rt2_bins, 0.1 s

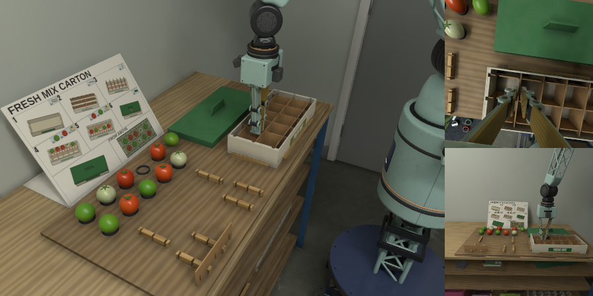R 537 263 84, 0 0 -100, 0 -100 0, 12. Base. Camera 161 1184 695, 39 -72 -58, -88 -48 1

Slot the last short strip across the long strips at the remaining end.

0 128 128 131 128 128 128 238 128 128 128
